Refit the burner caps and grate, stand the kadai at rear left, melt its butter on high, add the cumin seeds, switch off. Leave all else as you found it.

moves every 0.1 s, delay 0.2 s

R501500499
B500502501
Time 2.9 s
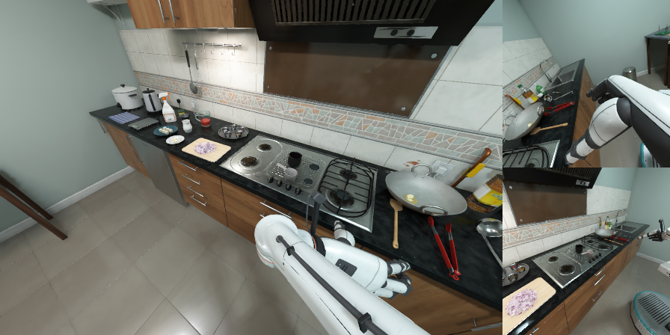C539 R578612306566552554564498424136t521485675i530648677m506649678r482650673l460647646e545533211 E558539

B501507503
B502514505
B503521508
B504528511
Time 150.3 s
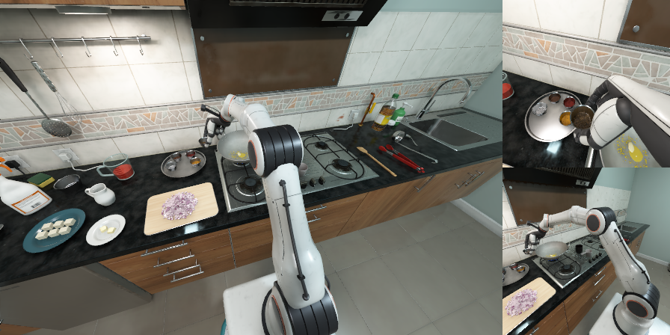C542 R441622444455588487473500596036t522527677i522604678m509564589r486561580l469560572e511553324 E484542

hold
hold
hold
hold
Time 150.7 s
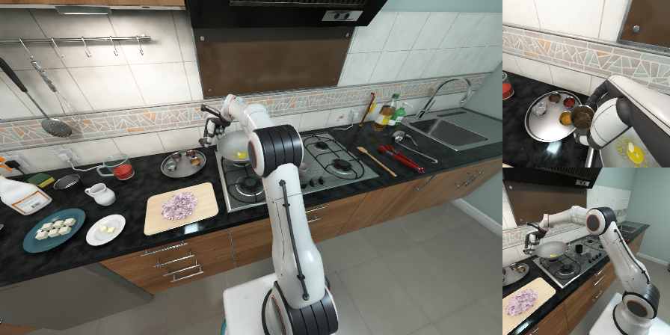C542 R441622444455588487473500596036t522527677i522604678m509564589r486561580l469560572e511553324 E484542

hold
hold
hold
hold
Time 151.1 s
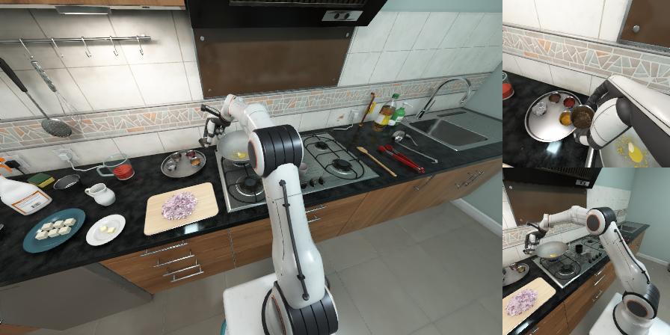C542 R441622444455588487473500596036t522527677i522604678m509564589r486561580l469560572e511553324 E484542

hold
hold
hold
hold
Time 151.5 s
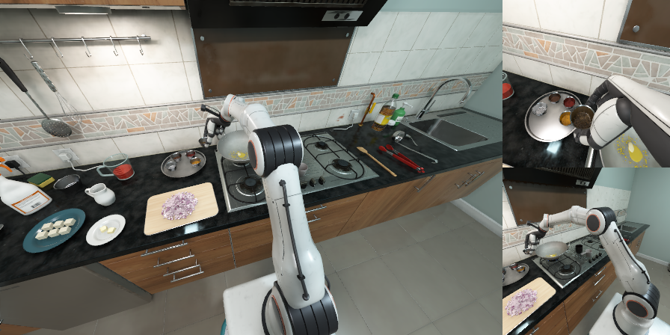C542 R441622444455588487473500596036t522527677i522604678m509564589r486561580l469560572e511553324 E484542

hold
hold
hold
hold
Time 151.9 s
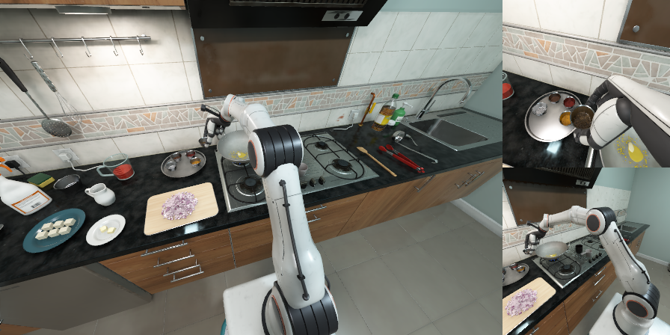C542 R441622444455588487473500596036t522527677i522604678m509564589r486561580l469560572e511553324 E484542

hold
hold
hold
hold
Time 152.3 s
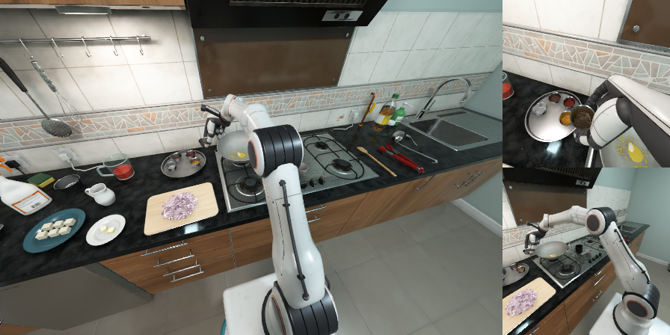C542 R441622444455588487473500596036t522527677i522604678m509564589r486561580l469560572e511553324 E484542

hold
hold
hold
hold
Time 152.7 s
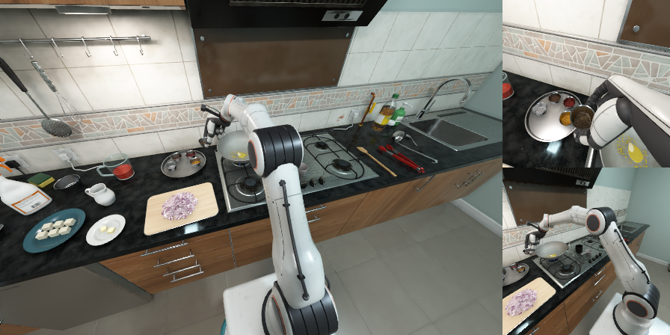C542 R441622444455588487473500596036t522527677i522604678m509564589r486561580l469560572e511553324 E484542

hold
hold
hold
hold
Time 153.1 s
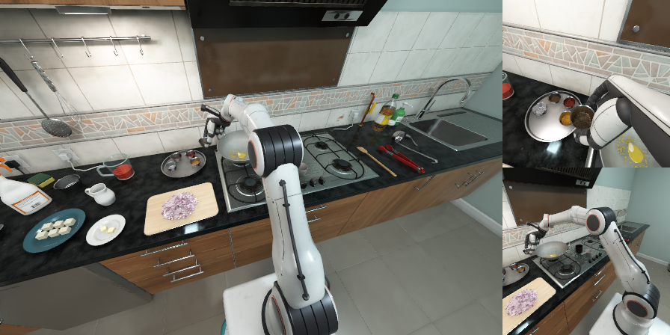C542 R441622444455588487473500596036t522527677i522604678m509564589r486561580l469560572e511553324 E484542

hold
hold
hold
hold
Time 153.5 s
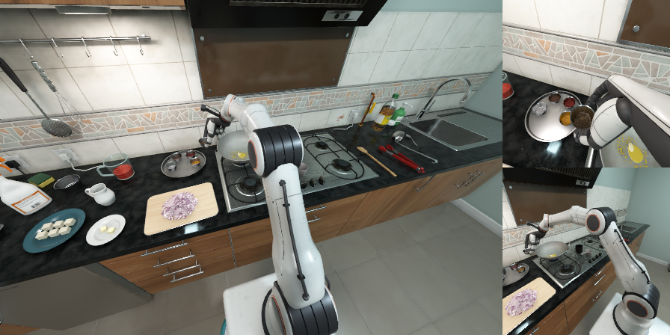C542 R441622444455588487473500596036t522527677i522604678m509564589r486561580l469560572e511553324 E484542

hold
hold
hold
hold
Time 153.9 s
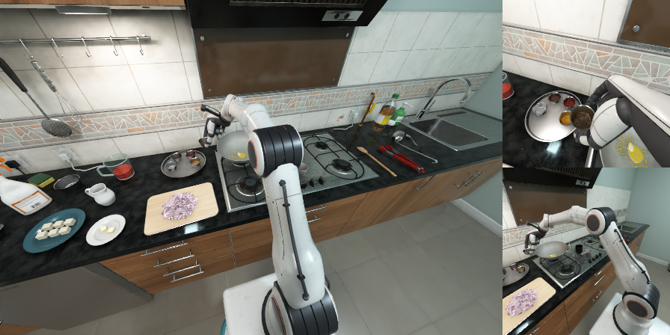C542 R441622444455588487473500596036t522527677i522604678m509564589r486561580l469560572e511553324 E484542

hold
hold
hold
hold
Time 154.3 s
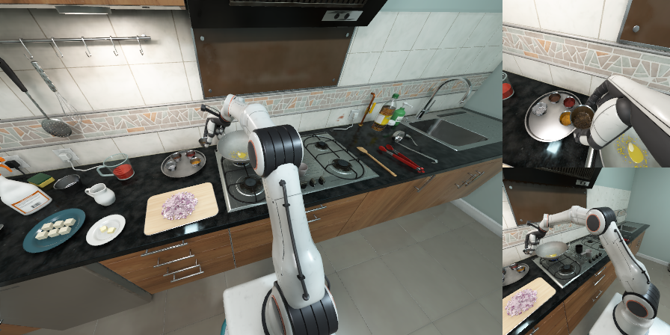C542 R441622444455588487473500596036t522527677i522604678m509564589r486561580l469560572e511553324 E484542

hold
hold
hold
hold
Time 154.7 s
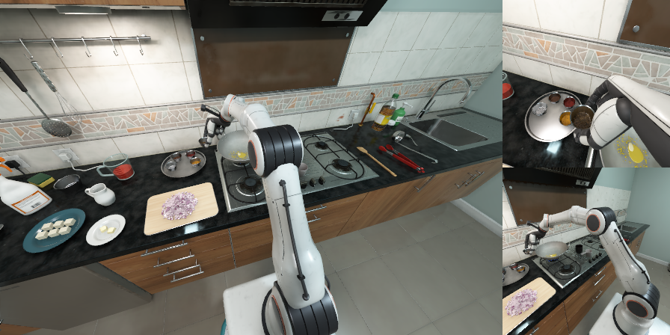C542 R441622444455588487473500596036t522527677i522604678m509564589r486561580l469560572e511553324 E484542

hold
hold
hold
hold
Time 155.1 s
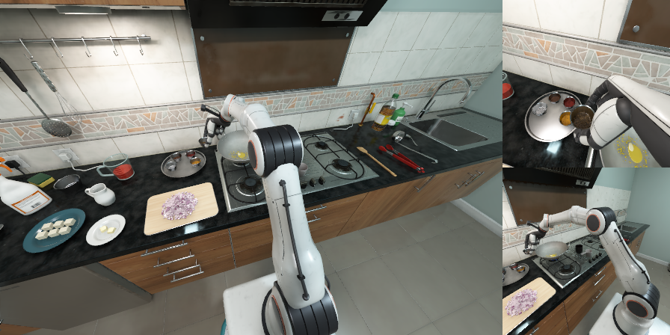C542 R441622444455588487473500596036t522527677i522604678m509564589r486561580l469560572e511553324 E484542

hold
hold
hold
hold
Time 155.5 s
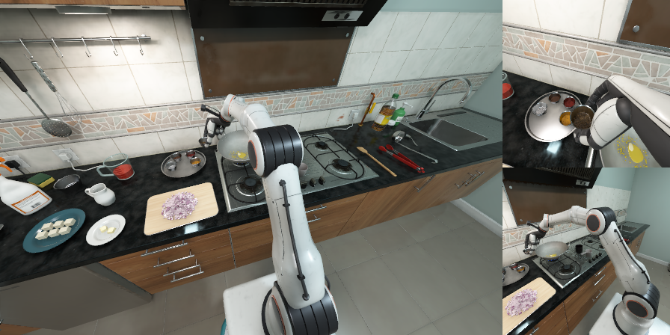C542 R441622444455588487473500596036t522527677i522604678m509564589r486561580l469560572e511553324 E484542

hold
hold
hold
hold
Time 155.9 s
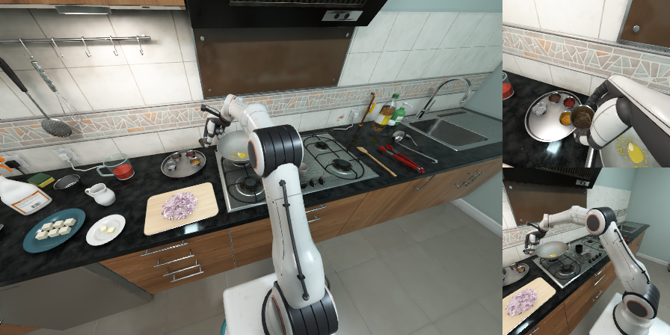C542 R441622444455588487473500596036t522527677i522604678m509564589r486561580l469560572e511553324 E484542

hold
hold
hold
hold
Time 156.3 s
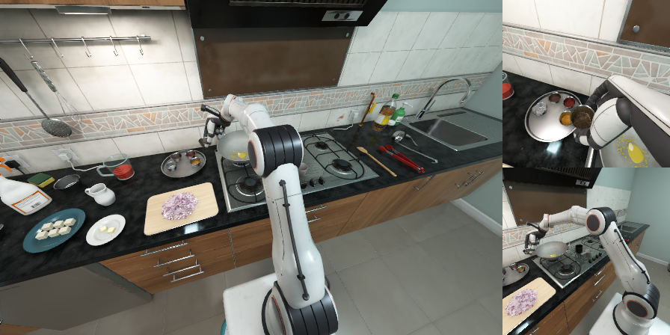C542 R441622444455588487473500596036t522527677i522604678m509564589r486561580l469560572e511553324 E484542

hold
hold
hold
hold
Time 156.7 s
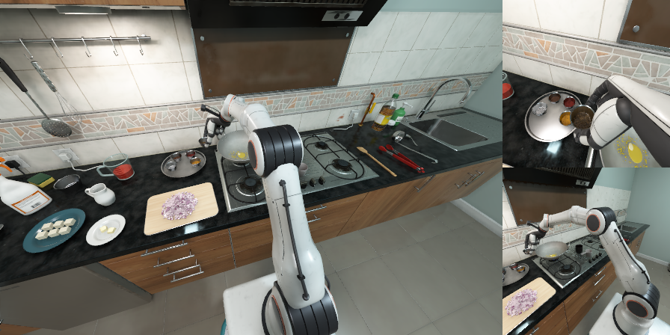C542 R441622444455588487473500596036t522527677i522604678m509564589r486561580l469560572e511553324 E484542

hold
hold
hold
hold
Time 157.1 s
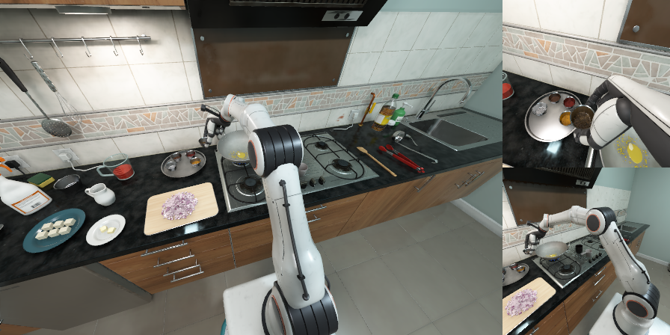C542 R441622444455588487473500596036t522527677i522604678m509564589r486561580l469560572e511553324 E484542

hold
hold
hold
hold
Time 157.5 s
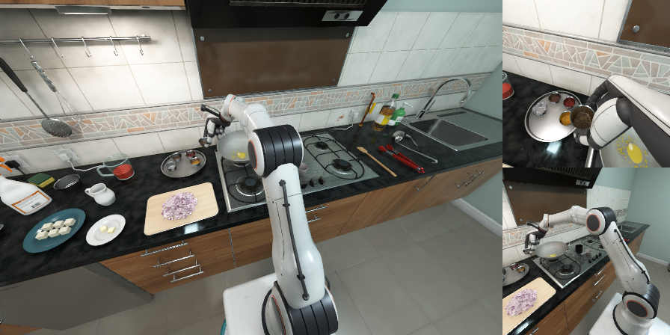C542 R441622444455588487473500596036t522527677i522604678m509564589r486561580l469560572e511553324 E484542

hold
hold
hold
hold
